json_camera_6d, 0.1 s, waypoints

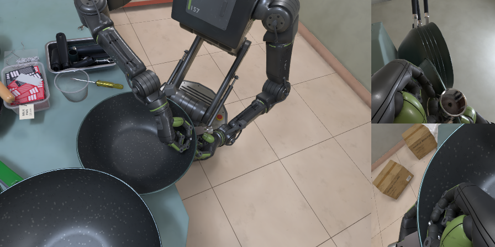R 17 52 773, 76 34 55, -27 94 -20, 0, tips 17 36 105, 19 57 108, 7 43 71, -10 40 63, -21 39 57. L 13 51 770, -77 -36 -53, 0 -83 57, 0, tips 18 -36 105, 19 -57 106, 7 -45 63, -11 -43 56, -22 -42 51. Camera 750, 16 -53 -83
{"right": {"position": [0.017, 0.052, 0.773], "rotation": [0.583, -0.001, -0.813, -0.275, 0.941, -0.198], "gripper": 0.000, "thumb": [0.017, 0.036, 0.105], "index": [0.019, 0.057, 0.108], "middle": [0.007, 0.043, 0.071], "ring": [-0.010, 0.040, 0.063], "little": [-0.021, 0.039, 0.057]}, "left": {"position": [0.013, 0.051, 0.770], "rotation": [0.636, -0.437, -0.636, -0.002, -0.825, 0.565], "gripper": 0.000, "thumb": [0.018, -0.036, 0.105], "index": [0.019, -0.057, 0.106], "middle": [0.007, -0.045, 0.063], "ring": [-0.011, -0.043, 0.056], "little": [-0.022, -0.042, 0.051]}}

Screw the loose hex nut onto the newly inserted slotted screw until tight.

{"right": {"position": [0.021, 0.052, 0.777], "rotation": [0.584, -0.001, -0.811, -0.273, 0.942, -0.197], "gripper": 0.001, "thumb": [0.020, 0.052, 0.096], "index": [0.022, 0.040, 0.097], "middle": [0.007, 0.043, 0.068], "ring": [-0.010, 0.040, 0.061], "little": [-0.021, 0.039, 0.056]}, "left": {"position": [0.011, 0.049, 0.768], "rotation": [0.637, -0.431, -0.640, 0.006, -0.827, 0.562], "gripper": 0.000, "thumb": [0.018, -0.042, 0.103], "index": [0.020, -0.051, 0.104], "middle": [0.007, -0.045, 0.063], "ring": [-0.010, -0.042, 0.056], "little": [-0.021, -0.041, 0.052]}}
